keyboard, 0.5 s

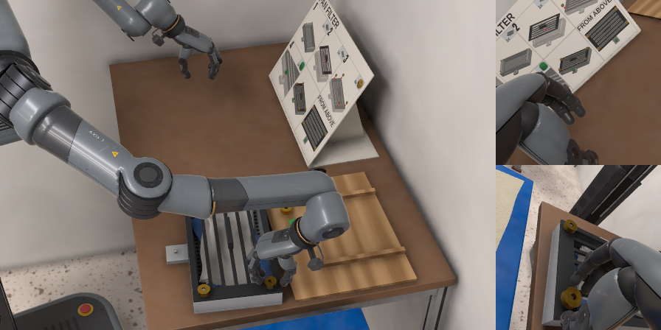R 39 1234 1048, 0 100 1, -96 0 27, 34, tips 17 22 123, 26 72 125, 6 72 124, -13 40 66. L -138 1153 1683, -2 100 1, -99 -2 -11, 46, tips 17 -16 124, 26 -78 125, 6 -78 125, -15 -78 121. Base. Camera 1307, -1 66 75, 100 1 0

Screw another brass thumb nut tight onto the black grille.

R> x1
